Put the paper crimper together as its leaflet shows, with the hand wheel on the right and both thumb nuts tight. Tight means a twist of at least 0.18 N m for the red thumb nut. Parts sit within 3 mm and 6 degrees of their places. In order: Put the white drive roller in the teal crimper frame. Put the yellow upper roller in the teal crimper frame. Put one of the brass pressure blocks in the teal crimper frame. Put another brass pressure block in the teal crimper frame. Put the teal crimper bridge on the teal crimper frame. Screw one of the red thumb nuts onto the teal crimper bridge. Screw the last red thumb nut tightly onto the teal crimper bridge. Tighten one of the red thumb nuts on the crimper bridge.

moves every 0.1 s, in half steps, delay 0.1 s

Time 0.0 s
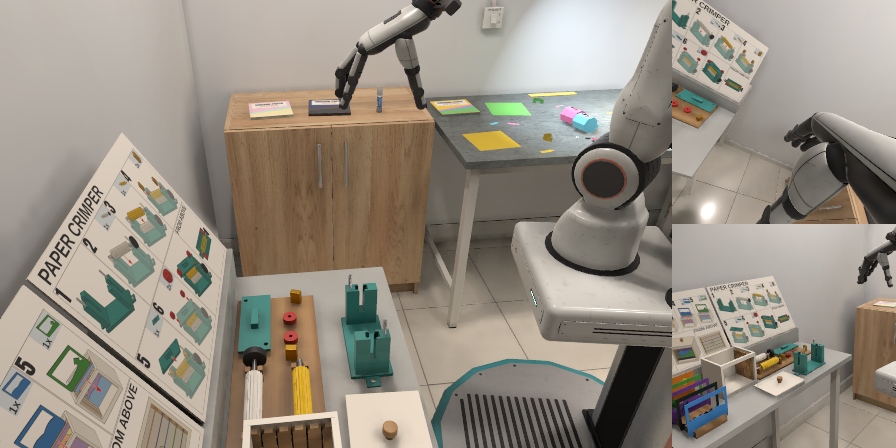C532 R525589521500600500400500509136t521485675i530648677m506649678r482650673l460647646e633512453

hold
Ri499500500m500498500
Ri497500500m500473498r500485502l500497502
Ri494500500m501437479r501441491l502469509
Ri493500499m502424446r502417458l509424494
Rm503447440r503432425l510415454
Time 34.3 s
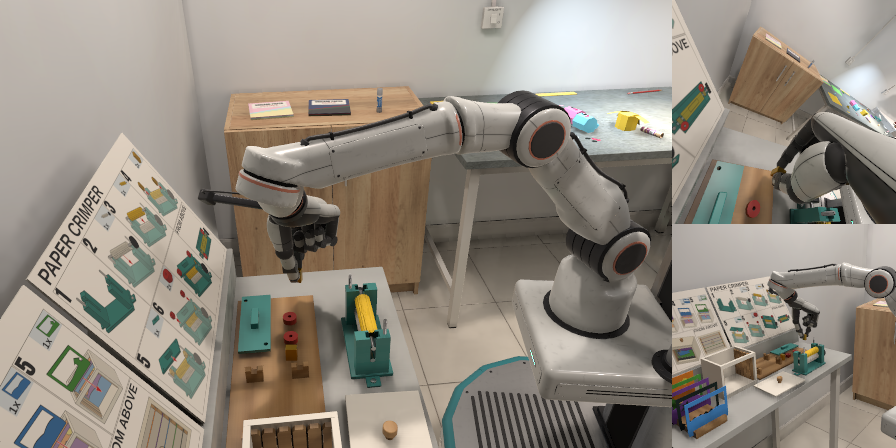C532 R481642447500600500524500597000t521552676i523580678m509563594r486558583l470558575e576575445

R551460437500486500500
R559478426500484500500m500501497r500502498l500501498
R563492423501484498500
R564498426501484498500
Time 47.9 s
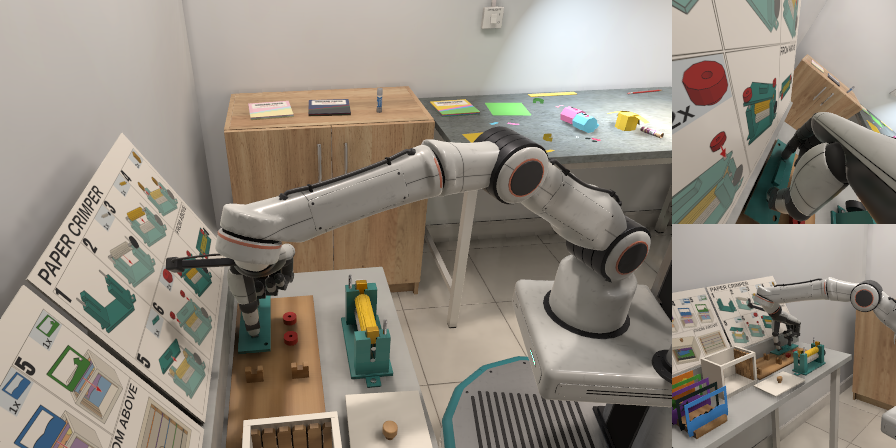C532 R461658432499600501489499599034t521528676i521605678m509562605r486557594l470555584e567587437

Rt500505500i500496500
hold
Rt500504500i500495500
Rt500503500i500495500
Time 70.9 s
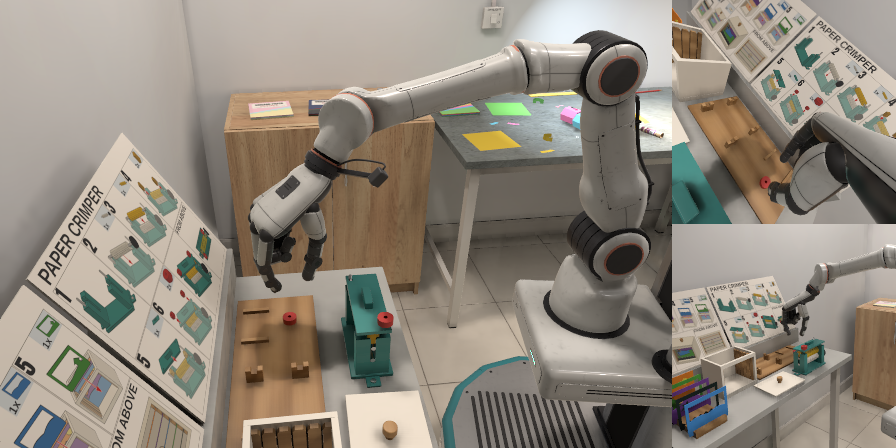C532 R479640434502600501412502453022t522536677i522597679m509561605r486557594l470555585e608556461

R497566505499500502500
R502552501
R503528499
hold
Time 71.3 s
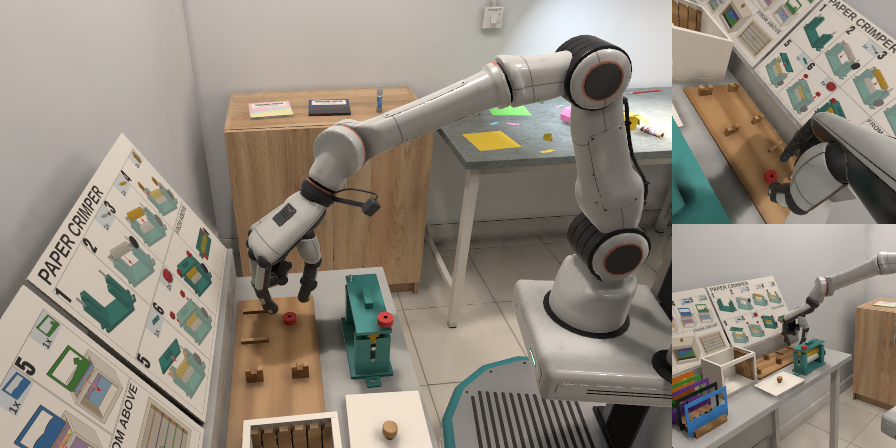C532 R477653435501600500412501452022t522536677i522597679m509561606r486557594l470555585e602558461

hold
hold
R503514502t500502500i500498500
R503528502
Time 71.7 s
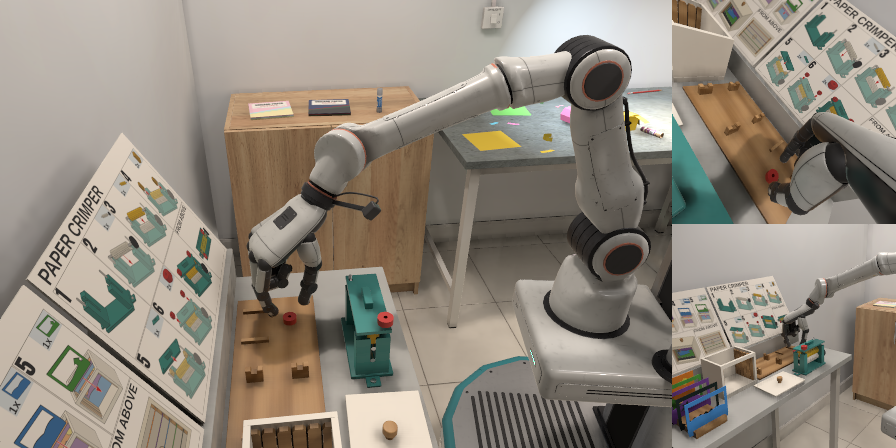C532 R477654435501600500412501452022t522536677i522597679m509561605r486557594l470555585e602558461

R502534501
R502528501501500503500
R504516500
hold
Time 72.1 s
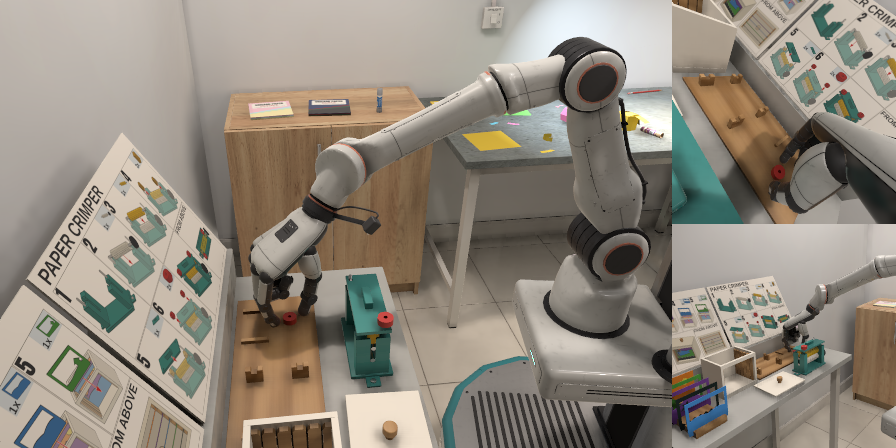C532 R477661435500600501412500452019t522538677i522596679m509561605r486557594l470555585e600559461

R502498501
hold
Rt499503500i499496500
Rt500505500i500493500
Rt500505500i500493500
Rt500505500i501492499
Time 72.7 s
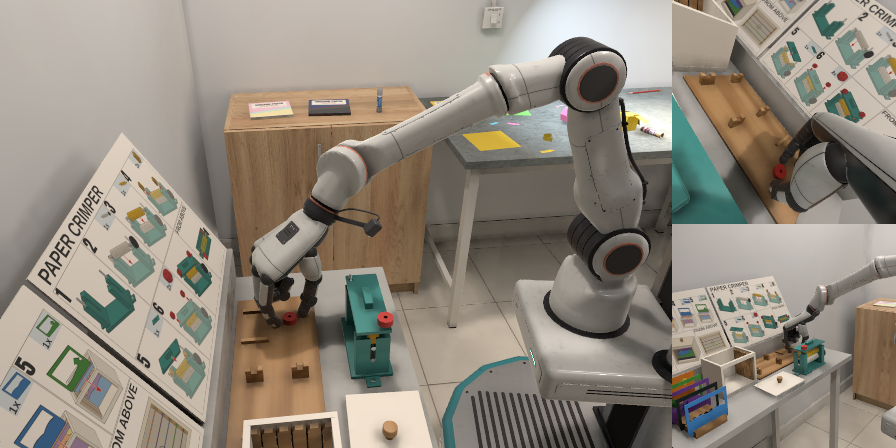C532 R477661435500600501412500452015t521540677i522593679m509561605r486557594l470555585e600559461

Rt500504500i501492499
Rt500501500i500498500
Rt500505498i500495498m500500499r500500499
Rt501510497i501490497m500500496r500500496l501501497
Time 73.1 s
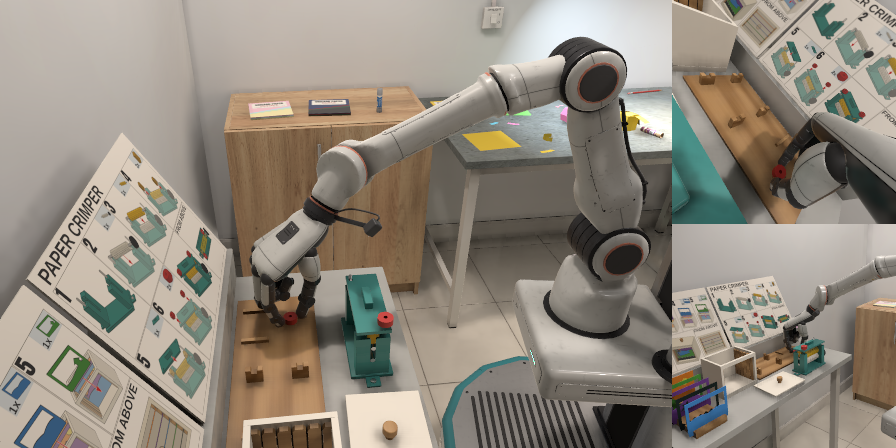C532 R477661435500600501412500452009t522543677i522587679m509561605r486557594l470555585e600559461

R502494501t501513496i502487496m500499495l501501496
R502470501m500500495r500500496
R502442501t501513497m500500495r500500496l501501496
R502420501m500500495r500500496
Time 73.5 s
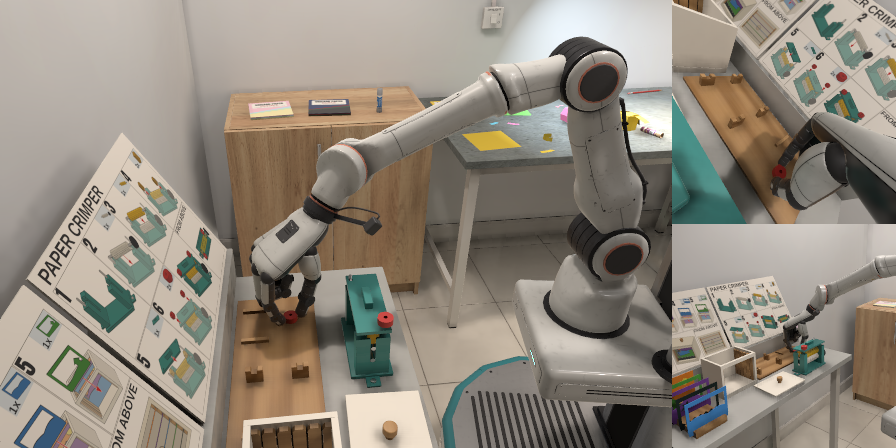C532 R477659435500600501412500452008t522545676i522586678m509561601r486557590l470556581e601558461

R502410501m500500496r500501496l501501497
R506408501m500500496r500501496l500501497
R512408500500496500500m500500496r500501496l500501497
R530414501500488500500m500500496r499501496l500501497
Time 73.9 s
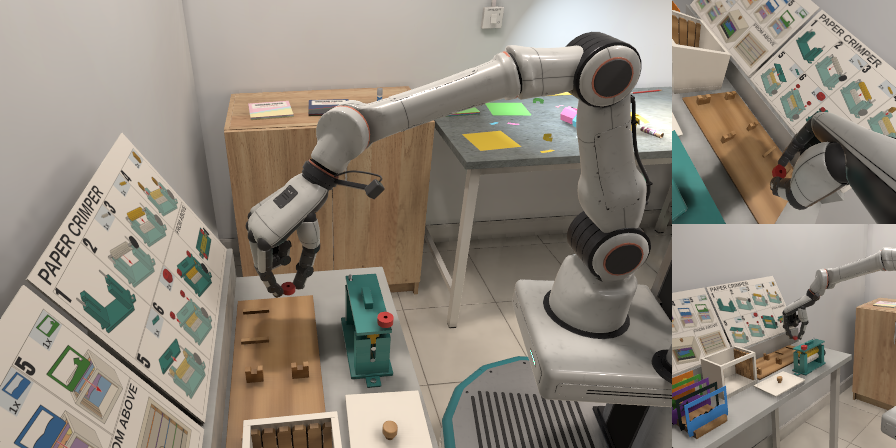C532 R477644435499600501412500452008t521545676i522586678m509562596r486558585l470557577e606557461

R551424504499480497500m500501496l500501497
R576448505499470497500r499502498
R591476502499462497500m500502498r500502498
R594504502499462497500
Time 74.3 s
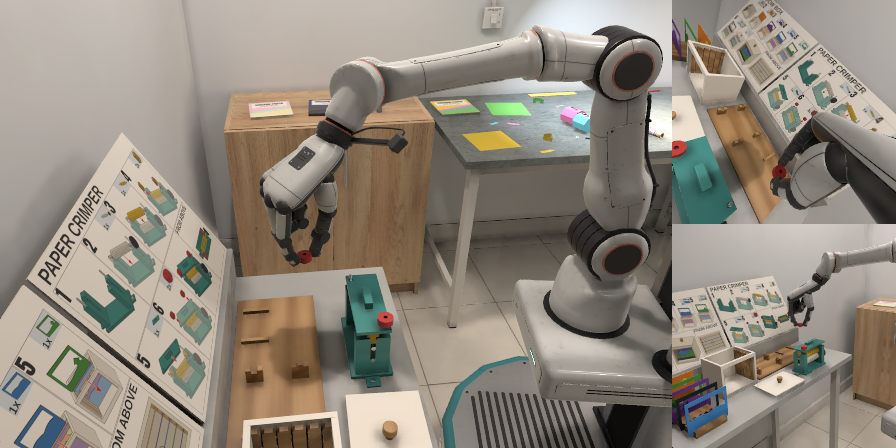C532 R488626435499600501420500440008t521545676i522586678m509563590r486559581l469559573e615554462

R586522504499466497500
R556536503499478497500
R525542501500490496500
R509530501500496496500
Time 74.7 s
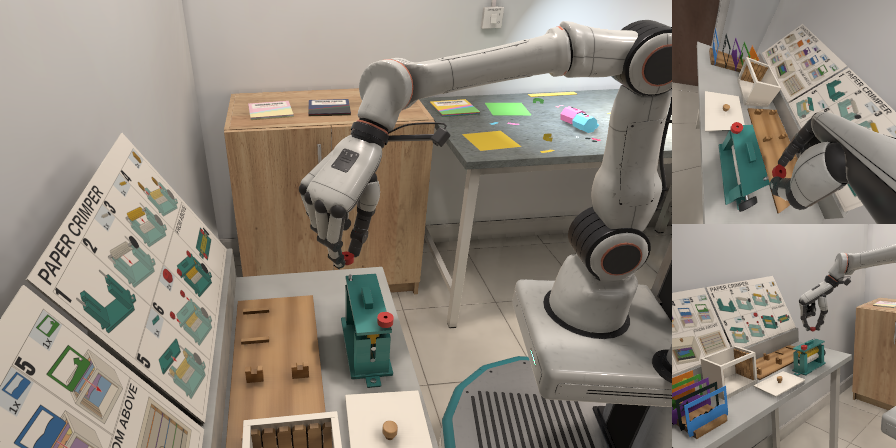C532 R505629436498600501436499423009t521545676i522586678m509564589r486560580l469559572e626553463

R503512502
hold
hold
R500500500498500499500
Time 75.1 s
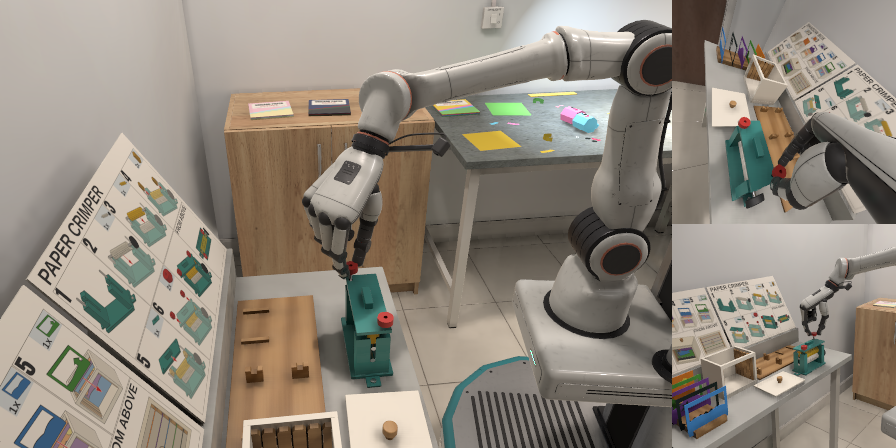C532 R506633436500600501437500422009t521545676i522586678m509564589r486560580l469559572e625553463

R500502500497500498500
R502508501
R502510501
R502510501
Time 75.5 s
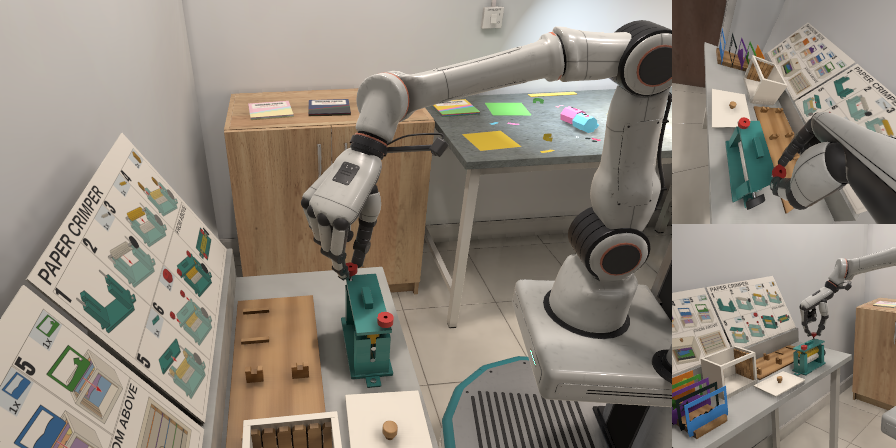C532 R505634436501600499437500422009t521545676i522586678m509564589r486560580l469559572e624553463

R502510501500504500500
R502506501500526500500
R502500501502550501500t503512496r499501499
R503500502502558501500
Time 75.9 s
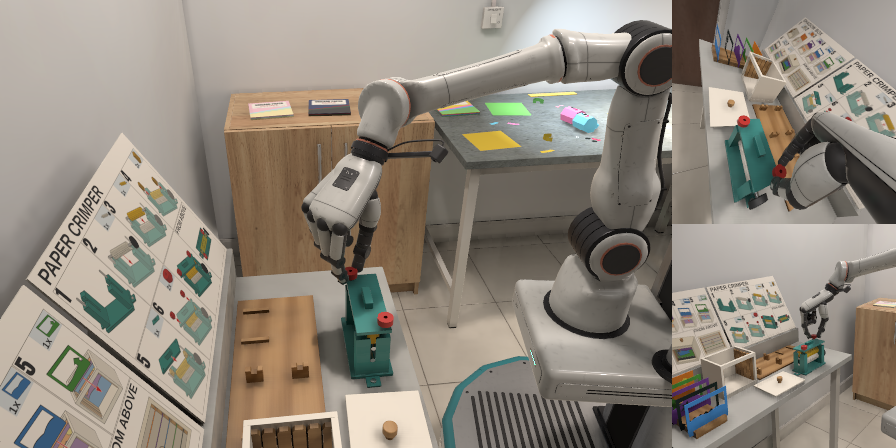C532 R505636436501600499432500427009t521545676i523586678m509564589r486560580l469559572e625553463

R503500502501554503500
R502500501501550503500
R502500501502548501500
R503500502502546501500
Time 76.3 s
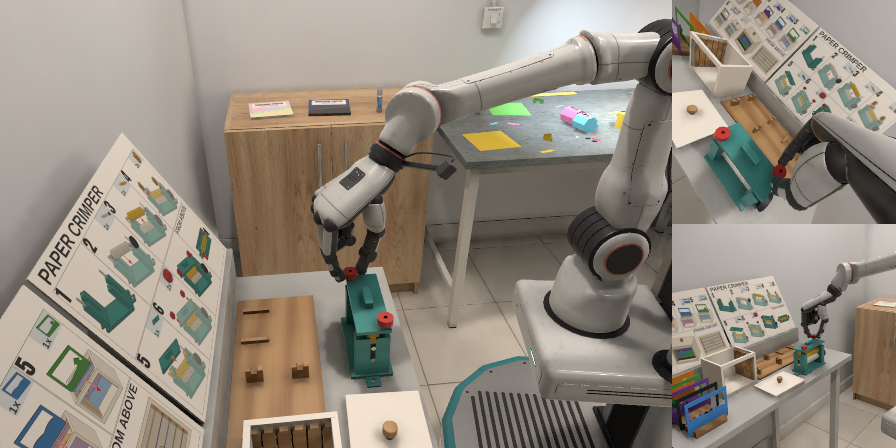C532 R505636436501600499408500461009t522545676i523586678m509564589r485561579l469559572e635553463

R502500501502544501500
R502498501502526501500
R502498501502510501500
R502500501
